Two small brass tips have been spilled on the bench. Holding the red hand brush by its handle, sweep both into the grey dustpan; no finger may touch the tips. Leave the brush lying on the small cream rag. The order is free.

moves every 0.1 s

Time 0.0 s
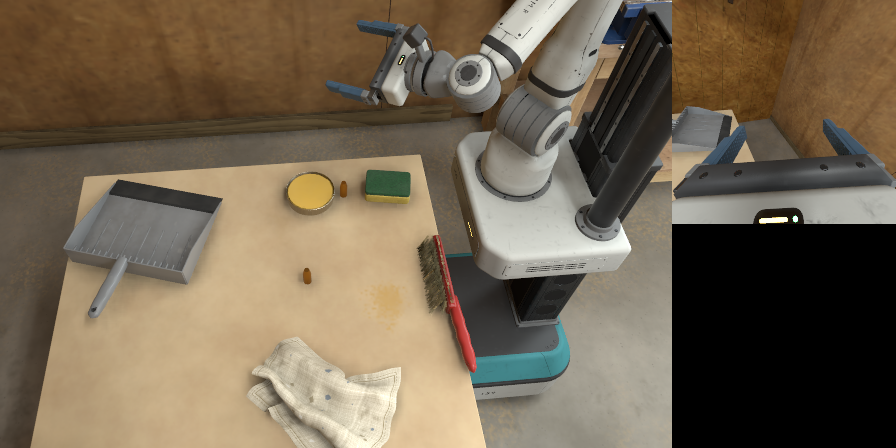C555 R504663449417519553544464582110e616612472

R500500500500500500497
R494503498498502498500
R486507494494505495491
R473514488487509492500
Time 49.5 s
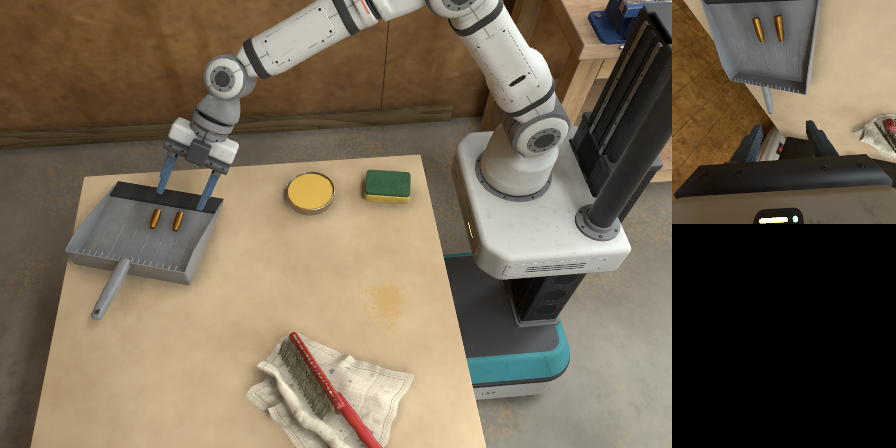C555 R432704404455576453589540480064e543625446

hold
hold
hold
hold
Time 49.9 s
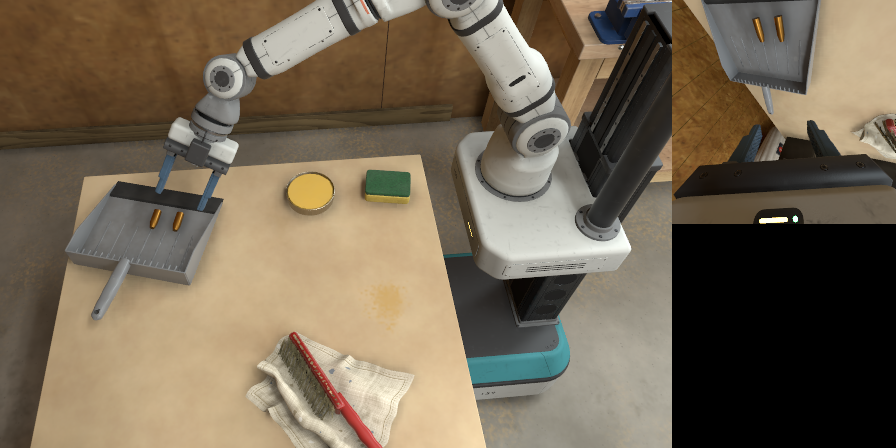C555 R432704404456576453590540480065e543625446

hold
hold
hold
hold
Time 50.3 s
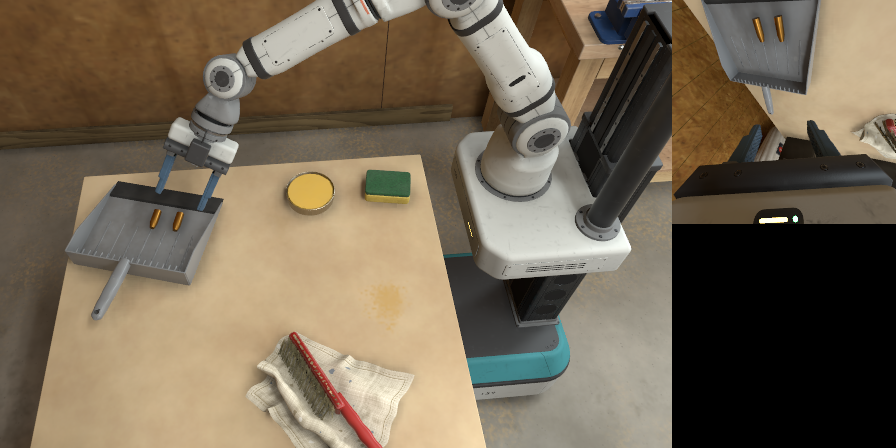C555 R432705404456576453590540480065e543625446

hold
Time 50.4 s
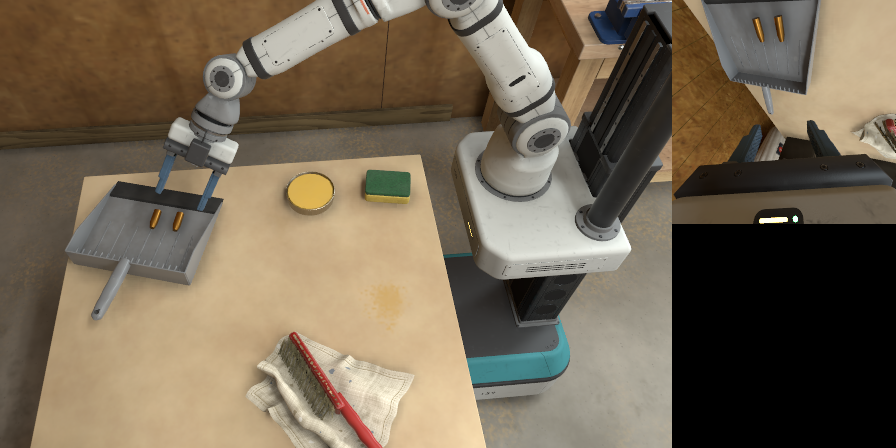C555 R432705404456576453590540480065e543625446

hold
hold
hold
hold
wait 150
done
